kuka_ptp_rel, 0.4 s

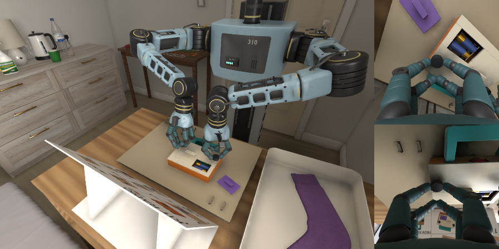R joints 97 33 -110 110 -107 69 172, 479 -92 72, 28 0 -96, 2 100 0, 19, tips 19 -17 131, 19 18 131, -19 6 127, -19 -6 127. L joints 95 23 -108 96 95 -73 -163, 447 44 67, -3 -1 -100, 57 -82 0, 19, tips 19 18 131, 19 -17 131, -19 -6 127, -19 6 127. Torso joints 630. Base. Camera 914 242 563, -67 -45 -59, -53 85 -4

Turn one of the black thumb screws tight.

R: PTP_REL {A1 0.10, A2 0.04, A3 0.07, A4 0.06, A5 0.12, A6 0.09, A7 -0.03}
R: GRIP(31.9)
R: SET_thumb({thumb_x 0.0, thumb_y -11.9, thumb_z 1.4})
R: SET_index({index_x 0.0, index_y 14.6, index_z 2.4})
R: SET_middle({middle_x 0.0, middle_y 15.8, middle_z 3.5})
R: SET_ring({ring_x 0.0, ring_y -15.9, ring_z 3.6})
L: GRIP(32.9)
L: SET_thumb({thumb_x 0.0, thumb_y 12.4, thumb_z 1.3})
L: SET_index({index_x 0.0, index_y -14.0, index_z 2.3})
L: SET_middle({middle_x 0.0, middle_y -15.9, middle_z 3.5})
L: SET_ring({ring_x 0.0, ring_y 15.9, ring_z 3.5})
